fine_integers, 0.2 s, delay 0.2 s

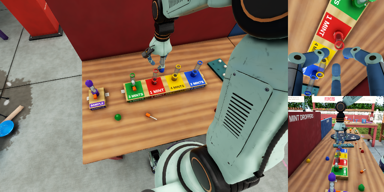R 437 22 206, -1 0 -100, 100 -2 -1, 30, tips 0 -23 146, 20 12 146, -20 12 146. Base. Head -14 62. Camera 34 194 685, 45 -11 -88, -24 -97 0
43680,2249,20573,-22376,-21961,20,3016,0,-2287,14622,1970,1171,14631,-2009,1212,14607,0,0,0,-2445,10832

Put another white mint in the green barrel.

42660,-9952,20423,-22410,-21981,138,3043,0,-2297,14621,2000,1184,14642,-2025,1208,14602,2,4,1,-2421,10835
